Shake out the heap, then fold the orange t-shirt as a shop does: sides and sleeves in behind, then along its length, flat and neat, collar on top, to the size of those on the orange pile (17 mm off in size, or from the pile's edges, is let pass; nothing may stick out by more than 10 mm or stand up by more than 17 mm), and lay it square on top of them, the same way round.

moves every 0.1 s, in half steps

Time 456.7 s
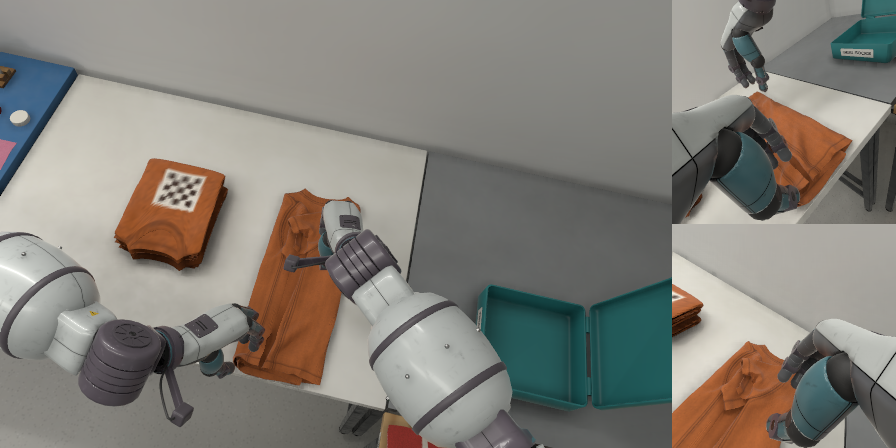C561 R511714356487599508509493599046t522526653i530590654m506593654e570652223 L473721305516598493439505421034t521469653i530415654m506415654e344669340

R477512526506482494500t500502500i500497500m500497500
R475512527508478493500t500503500i500496500m499496500
R473514529508476493500t500502501i500497501m500495501
R473516529508476493500i500496500m500492500
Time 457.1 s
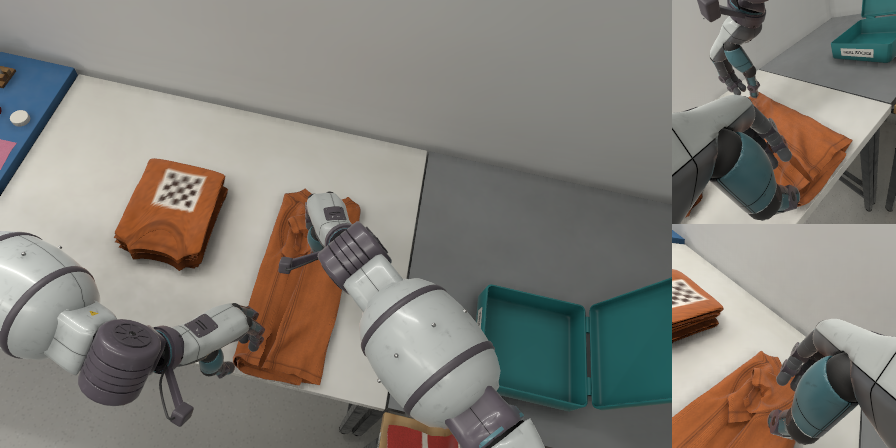C561 R505717362490599512491487599035t522531653i530584655m506588655e569650229 L473721305516598493439505421034t521469653i530415654m506415654e344669340

R472516530509476495500t500504500i500495500m500494500
R473518529509478495500t500505500i500494500m500495500
R477518526508480493500t500505500m500495500e492502530
R480518523507482496500i500495500m500495500e494506527
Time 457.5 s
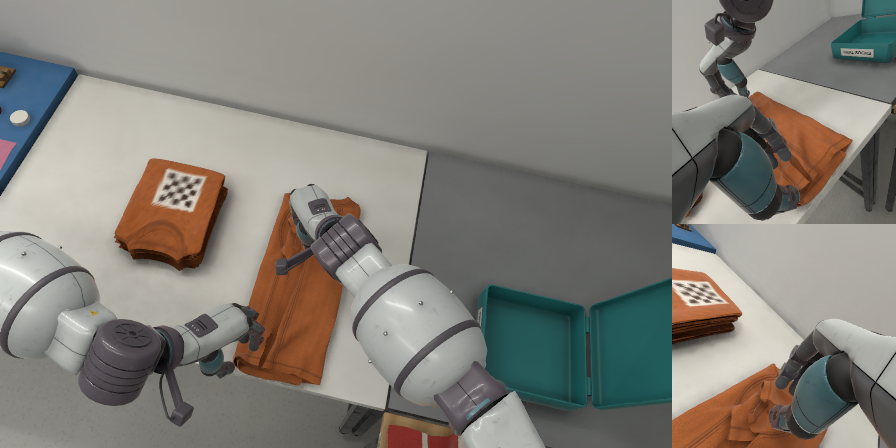C561 R500720368493599516476483596024t522536653i530579655m506581655e567649236 L473721305516598493439505421034t521469653i530415654m506415654e344669340

R483520520505484496500t499505500i500495500m500495500
R487520512505488496500t499505500m500495500
R490522507504492499500t500502500m500499500
R495524504t501507498i500495498m500497499
